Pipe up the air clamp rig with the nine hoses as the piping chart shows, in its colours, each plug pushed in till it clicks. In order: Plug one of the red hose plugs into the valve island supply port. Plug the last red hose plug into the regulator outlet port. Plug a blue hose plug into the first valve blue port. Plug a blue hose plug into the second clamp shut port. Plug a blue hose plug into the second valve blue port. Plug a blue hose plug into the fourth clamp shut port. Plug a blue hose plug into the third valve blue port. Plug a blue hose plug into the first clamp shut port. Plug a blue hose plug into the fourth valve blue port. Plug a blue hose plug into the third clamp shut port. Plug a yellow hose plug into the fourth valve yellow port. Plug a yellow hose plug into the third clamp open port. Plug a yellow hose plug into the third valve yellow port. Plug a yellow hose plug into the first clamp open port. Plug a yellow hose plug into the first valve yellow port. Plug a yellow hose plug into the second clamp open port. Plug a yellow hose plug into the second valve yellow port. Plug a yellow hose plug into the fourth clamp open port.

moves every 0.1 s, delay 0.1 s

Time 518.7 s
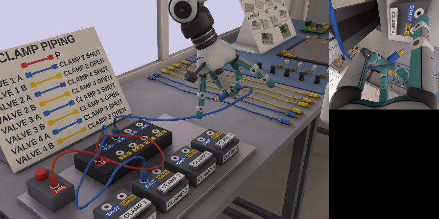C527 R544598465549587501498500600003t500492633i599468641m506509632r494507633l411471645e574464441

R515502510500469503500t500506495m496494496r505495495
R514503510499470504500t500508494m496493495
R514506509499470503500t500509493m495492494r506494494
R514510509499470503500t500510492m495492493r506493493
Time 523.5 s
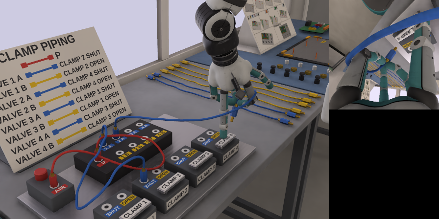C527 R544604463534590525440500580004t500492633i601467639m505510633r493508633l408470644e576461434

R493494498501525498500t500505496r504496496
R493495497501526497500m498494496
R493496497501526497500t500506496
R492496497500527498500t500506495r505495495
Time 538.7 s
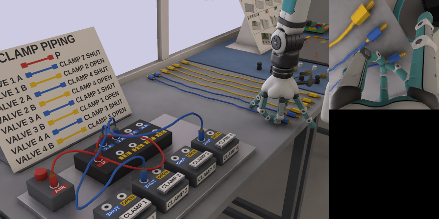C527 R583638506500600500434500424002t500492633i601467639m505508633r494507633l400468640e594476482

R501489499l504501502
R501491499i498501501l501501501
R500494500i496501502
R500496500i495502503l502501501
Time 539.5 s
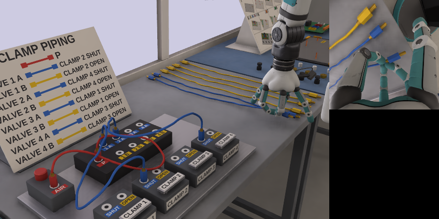C527 R583634506500600500434500424003t500491633i593470644m505508633r494507633l402468641e596473480

R499490498500507500500i498501501
R497480496500514500500i498501501
R494469493500522500500i498501501l504501502
R492461489500529500500t500507494m497494495r505495495
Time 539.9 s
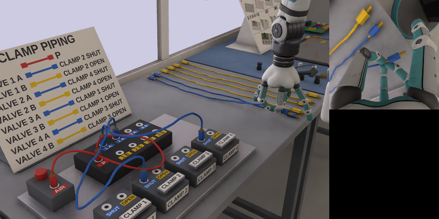C527 R582628505500600500424500436003t500491633i591471645m505508633r494507633l408470644e597467473

R488460486500532500500t500508493m496493494r505494494
R485462483501532500500t500509493i499500500r506493494
R483464481501532500500t500510492m495492493r507493493
R482465479501532501500t500511491m494491492r507492492
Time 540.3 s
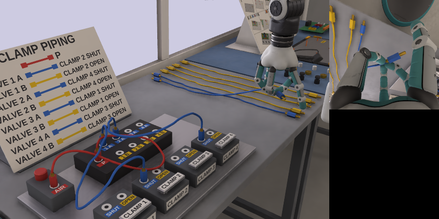C527 R576610498500600502402501479002t500492633i589471645m505508633r494507633l411471645e601456455

R481466478501532501500
R480467478501532500500
R480467478501532500500
R480467478502533500500
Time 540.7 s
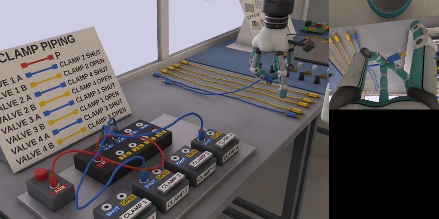C527 R567595488502600504404500527002t500492633i589471645m505508633r494507633l411471645e607450439

R480467478501533499500
R479468479501532499500
R477471481502532498500
R475476482502532497500
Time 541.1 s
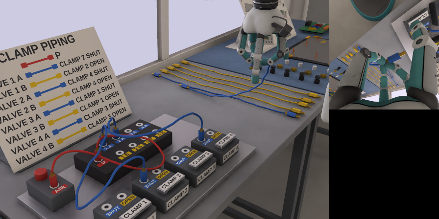C527 R558581478506600506429500570002t500492633i589471645m505508633r494507633l411471645e613448430

R470482485503532495500
R467487488503531493500
R464492491502531491500
R462497494502530490500
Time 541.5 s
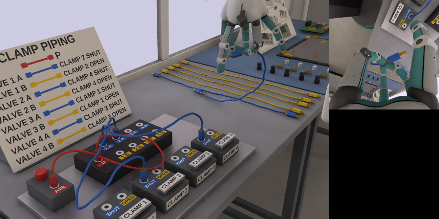C527 R545574472518598506469500595002t500492633i589471645m505508633r494507633l411471645e602450433

R460500495501530489500
R460501495500530489500
R460501496498530489500
R461501495497530491500
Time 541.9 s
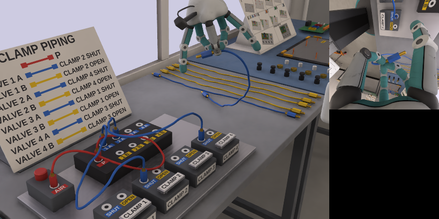C527 R527574469536593495515500599002t500492633i589471645m505508633r494507633l411471645e580460440

R460501495499531497500
R459501495501531502500
R459500494502531504500r507491492
R459500494502532503500
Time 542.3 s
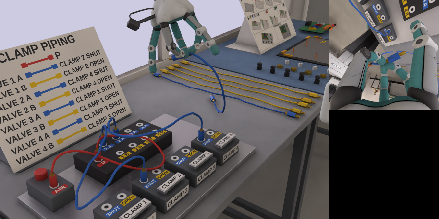C527 R508574465533592477559499581002t500492633i589471645m505508633r494507633l411471645e569469445

R458501494501532502500
R458502495499532501500
R458506495497531500500
R461512495494530499500
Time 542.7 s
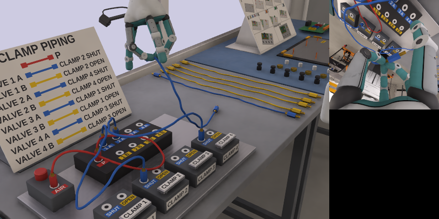C527 R488575462518592465590499544002t500492633i589471645m505507633r494507633l411471645e561477449

R469525496490524499500
R478537498488517499500
R489543499487510499500
R497541500487505501500
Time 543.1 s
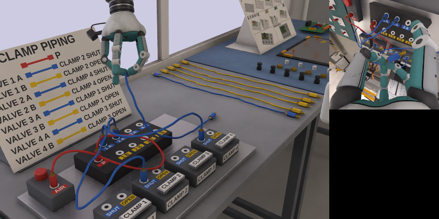C527 R475588460508585447599499513002t500492633i589471645m505507633r494507633l411471645e552492456

R502528501489508510500
R503515500491514518500
R504508500492517520500
R503511500492516517500
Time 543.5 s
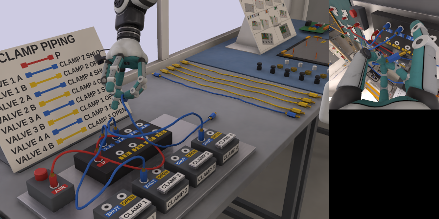C527 R474599459486574434599516497001t500492633i589471645m505507633r494507633l411471645e556491461

R502518501489514513500
R502525501486512510500
R502526501489507506500
R502522501495503503500m494492493r506492492
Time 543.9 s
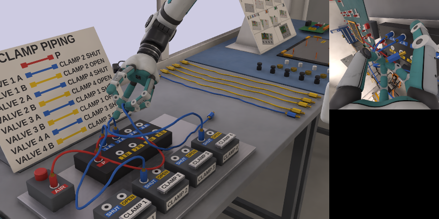C527 R473608459461557428592530474002t500492633i589471645m505507633r494507633l411471645e555498467

R502515500t500507494i499500501m496495495r504495495
R502508499500500500500t500506495m497496496r503496496
R502503500
hold
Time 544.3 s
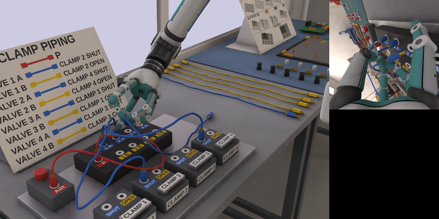C527 R473614459459555427591530472002t500492633i589471646m506508633r494507633l411471645e554502468

hold
Ri500500499
Rm497495497
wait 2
R500502504i501500500
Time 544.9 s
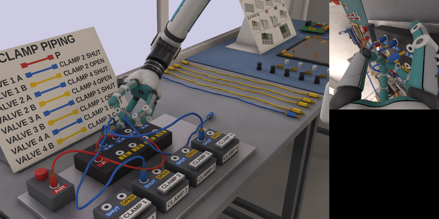C527 R473614459459555427591530472002t500492633i588471645m506508633r494507633l411471645e554502468

R499506506
R500507503500501500500
R502505497
R503503495
